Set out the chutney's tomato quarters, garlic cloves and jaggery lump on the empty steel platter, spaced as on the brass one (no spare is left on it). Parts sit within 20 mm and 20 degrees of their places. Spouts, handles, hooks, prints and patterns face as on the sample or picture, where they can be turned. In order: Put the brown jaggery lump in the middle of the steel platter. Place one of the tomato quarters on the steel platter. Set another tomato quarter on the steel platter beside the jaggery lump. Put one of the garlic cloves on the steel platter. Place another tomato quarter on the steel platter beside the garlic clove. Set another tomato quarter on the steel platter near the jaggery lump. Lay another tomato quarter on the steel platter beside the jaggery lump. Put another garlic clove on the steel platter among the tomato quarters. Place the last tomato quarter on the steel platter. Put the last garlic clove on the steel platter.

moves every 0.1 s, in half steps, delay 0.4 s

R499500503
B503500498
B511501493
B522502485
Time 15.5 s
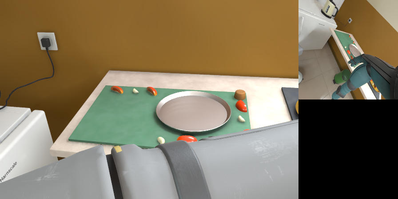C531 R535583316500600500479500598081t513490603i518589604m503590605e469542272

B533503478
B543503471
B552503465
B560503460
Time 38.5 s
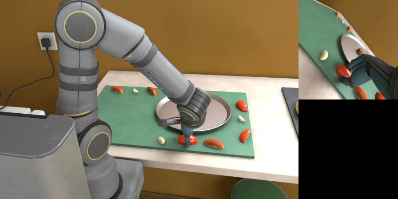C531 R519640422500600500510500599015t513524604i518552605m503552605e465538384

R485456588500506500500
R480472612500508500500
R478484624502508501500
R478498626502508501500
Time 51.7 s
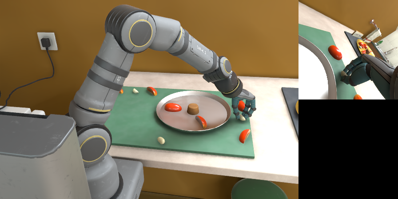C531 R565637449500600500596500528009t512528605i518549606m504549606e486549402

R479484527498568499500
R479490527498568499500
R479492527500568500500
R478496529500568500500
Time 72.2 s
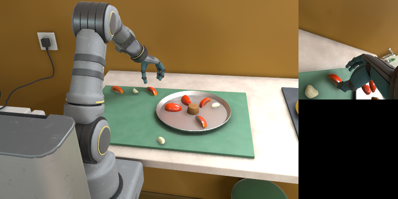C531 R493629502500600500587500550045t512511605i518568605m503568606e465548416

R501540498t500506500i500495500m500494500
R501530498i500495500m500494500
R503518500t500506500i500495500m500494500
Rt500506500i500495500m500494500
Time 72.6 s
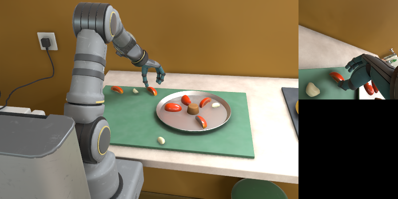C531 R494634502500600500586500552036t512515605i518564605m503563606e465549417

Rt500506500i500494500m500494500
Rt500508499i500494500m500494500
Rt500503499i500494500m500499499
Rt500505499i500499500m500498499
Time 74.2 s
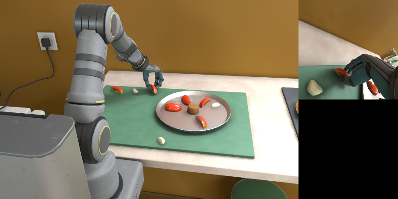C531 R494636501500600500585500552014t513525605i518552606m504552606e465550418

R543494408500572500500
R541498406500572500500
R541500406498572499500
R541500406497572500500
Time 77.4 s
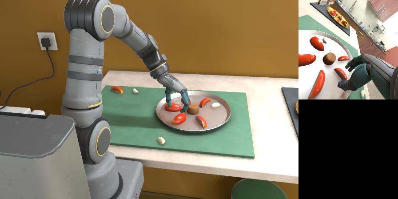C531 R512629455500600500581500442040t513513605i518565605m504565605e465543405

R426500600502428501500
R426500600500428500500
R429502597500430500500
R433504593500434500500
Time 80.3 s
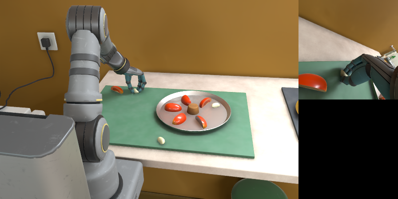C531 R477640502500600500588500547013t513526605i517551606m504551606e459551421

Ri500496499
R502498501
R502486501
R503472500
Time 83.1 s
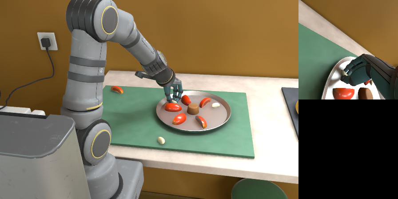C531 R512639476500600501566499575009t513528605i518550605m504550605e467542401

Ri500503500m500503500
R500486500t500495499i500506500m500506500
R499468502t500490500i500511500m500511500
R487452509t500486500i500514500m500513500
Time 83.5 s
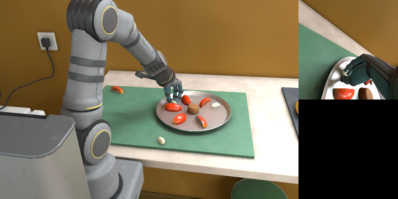C531 R512639476500600501566499575012t513526605i518551605m504550605e468542402

R467448519m500511500
R438454539
R412464553
R391480565t500499500
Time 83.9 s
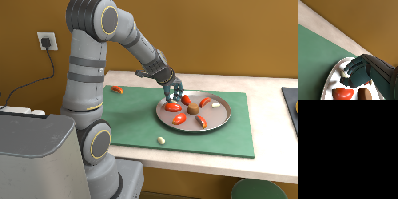C531 R512637476500600501566500575023t513522604i518557605m504557605e467542400

R384490569
R380498571
R382500570e493516547
R386502568
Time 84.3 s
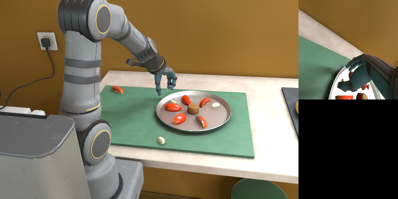C531 R503629482500600501566499575044t513511604i518568605m504568605e464540398

R394504564
R406504556
R421506545
R443506533
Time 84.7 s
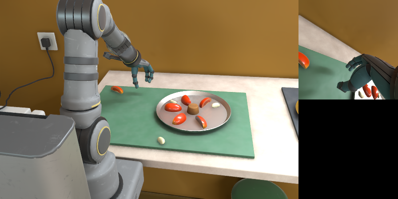C531 R482627494500600500566500575045t513511604i518568605m504568605e461542404

R462506523
R481504513
R492500506
hold
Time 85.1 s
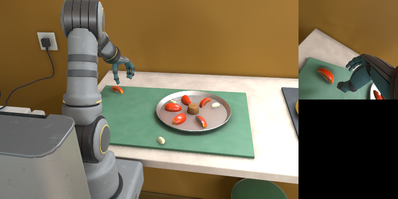C531 R464628504500600500566500575045t513511604i518568605m504568605e459546413

hold
hold
R503518500500498500500t500505500i500495500m500495500
R503536500500496500500
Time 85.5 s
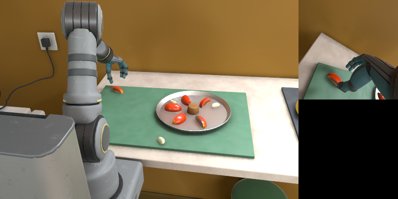C531 R459629507500600501566499575045t513511604i518568605m504568605e458548416

R501548498t500505500m500495500
R501548498t500504500i500496500m500495500
R501540498500498500500t500504500i500496500m500495500
R501530498t500504500i500496500m500495500
R502516501t500504500i500496500m500495500
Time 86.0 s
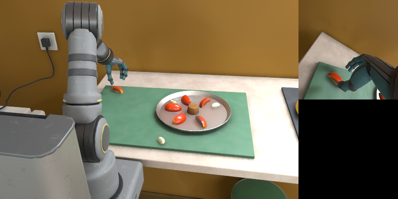C531 R459632507500600501565499576039t513513604i518564605m504564605e458548417

Rt500504500i500496500m500495500
R502500501t500504500i500496500m500495500
Rt500504500i500496500m500495500
R501500498t500504500i500496500m500495500
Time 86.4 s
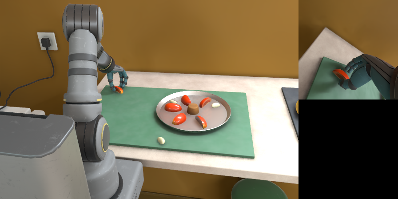C531 R459639507500600500564499577029t513518604i518560605m504559605e457550420

Rt500502500i500496500m500497500
Rt499499500i500496500m500501500
Ri500496501
Rt500505499i500499500m500498499
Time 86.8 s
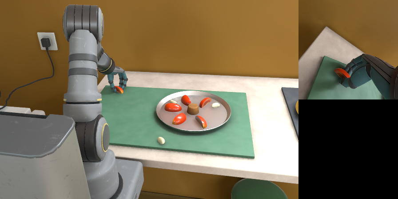C531 R459640507500600500564499577020t513522604i518555605m504553605e457551420

R502498501t501509498i500499499m500496499
R502486501
R504470498i500498499
R516450490t500505499i500497499
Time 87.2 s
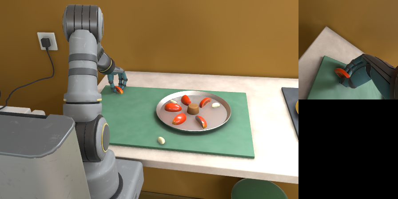C531 R459640507500600501564499577018t513521605i518552606m504552606e457551420

R533440481499498502500
R564444466499492502500
R590456451500484500500
R610474437500482500500
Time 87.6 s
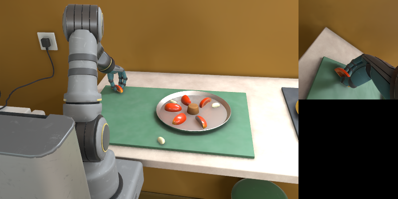C531 R459638507500600500564499577015t513525604i518552605m503551605e458550419

R616486433500480500500
R619496433500480500500
R619500433500480500500
R619500433498480499500
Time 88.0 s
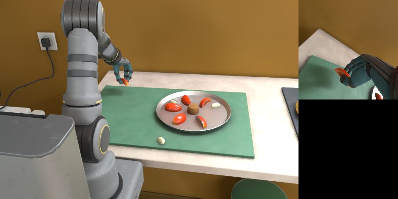C531 R468629502500600500560500580015t513525604i518552605m503551605e460545410

R619498433498480499500
R619498433498480499500
R620500432500480500500
R620500432500478500500e560508464
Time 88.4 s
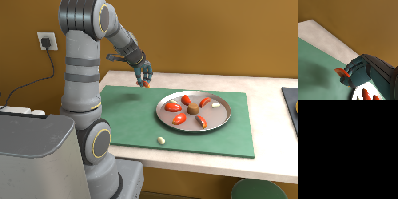C531 R488627490500600501550500586015t513524604i518552605m503551605e464541400

R620500432500478500500
R620500432500478500500
R619504433500480500500
R610514437500482500500
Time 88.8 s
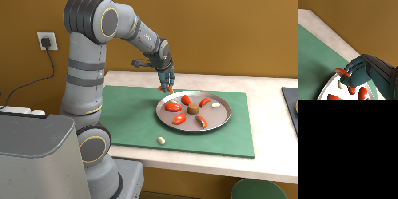C531 R509627478500600500540500592015t513524604i518552605m503551605e469540394

R598526445500484500500
R572540459
R546550474
R522548487
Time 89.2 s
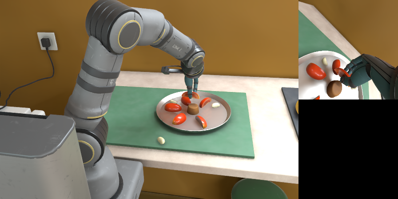C531 R530627467500600500527500596015t513524604i518552605m503551605e482543387

R507540495
R500524500
hold
hold
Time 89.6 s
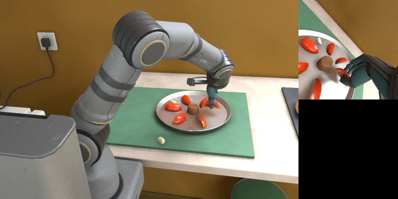C531 R544633458499600500520500598015t513524604i518552605m503551605e493549383

hold
Rt500502500i500499500
R500502500t500499500i500500501m500499500
Ri500501500m500501500
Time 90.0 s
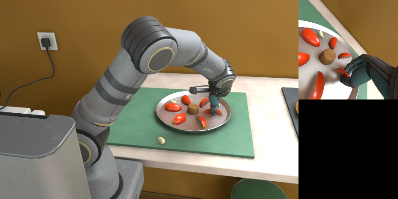C531 R545639458500600500520500598015t513524604i518552605m503551605e496552383

Rt500499500i500502500m500502500
Rt500498500i500503500m500503500
R502498501t500497500i500503500m500504500
R500486503t500492500i500509500m500511500
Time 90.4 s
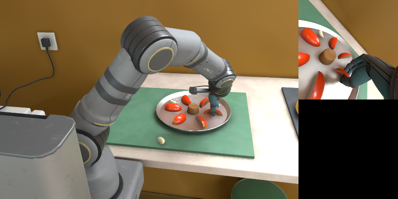C531 R545639458500600500521500598016t513523605i518552606m503551605e496552383

R499470502500498500500t500492500i500510500m500512500
R488456492500492500500m500509500
R478450483500484500500
R464458474500466500500
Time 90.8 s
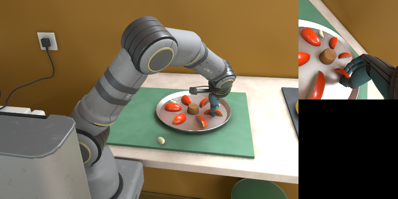C531 R545639458500600500521500598022t513520605i518555605m503555605e496552383

R458468469500448500500
R457482468500434500500
R457488468500428500500
R457492468500428500500
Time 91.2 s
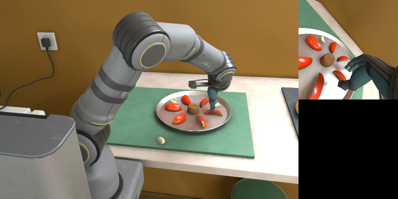C531 R542631456500600500515500599039t513514605i518565605m503565605e492549382

R457494468499428502500
R457496468499428502500
R457500468499428502500e522518487
R457500468500428500500
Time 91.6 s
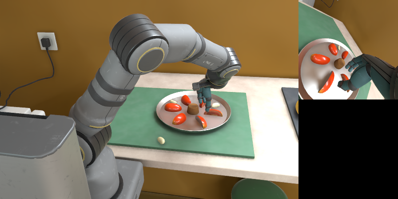C531 R535628450500600500476500597039t513513605i518565605m503565605e492549377

R455500466499428502500
R457500468499428502500
R457500468499428502500
R457500468500428500500
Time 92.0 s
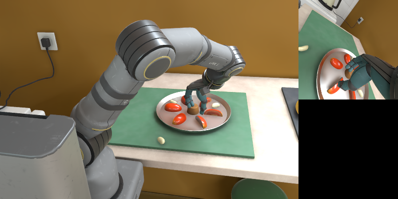C531 R527627444500600500437500578039t513513605i518565605m503565605e494551375

R455500469500428500500
R457500468500428500500
R455502469499428502500
R457502468497428500500
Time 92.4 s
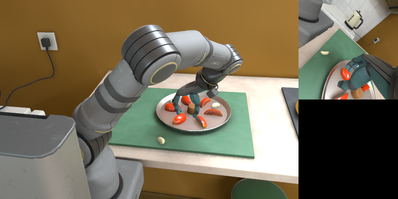C531 R519627438500600500410500543039t513513605i518565605m503565605e497553374

R455504466497428500500
R454504465500432500500
R454506465500440500500
R460504470500458500500
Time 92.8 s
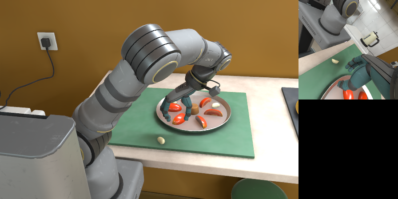C531 R511628432500600501400500500039t513513605i518565605m503565605e497553375

R469504478499478502500e487490491
R482502487499492502500e494496492
hold
hold
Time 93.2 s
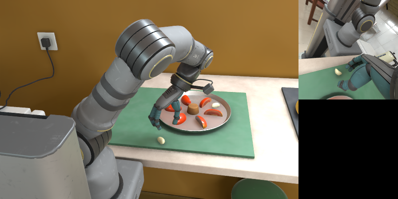C531 R503629426500600501408500461039t513513605i518565605m503565605e494551375

hold
hold
hold
R500518500t500506500i500495500m500495500
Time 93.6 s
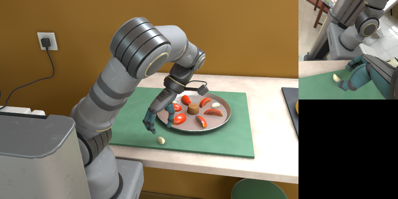C531 R500629424500600500411500455039t513513605i518565605m503565605e492549374

R500536503500498500500
R500548503t500506500i500494500m500495500
R500548503t500505500i500494500m500494500
R499540502t499504500i500494500m500495500
R500532500t499504500i500494500m500494500
Rt500505500i500494500m500494500
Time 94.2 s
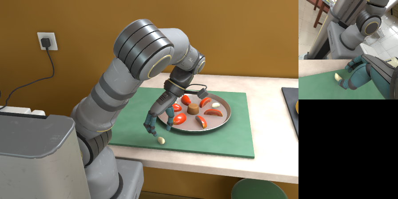C531 R500633424500600500411500455031t513518605i518561605m503561605e494550375

Ri500494500m500494500
Rt500505500i500494500m500494500
Rt500503500i500494500m500494500
Ri500498499m500499499
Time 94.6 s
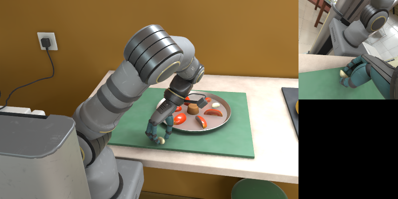C531 R500640424499600500411499454019t513523605i518554606m503555606e498553376

Rt500507498i499496498m500499499
hold
Rt501509498i499495499m500497499
Ri500495499
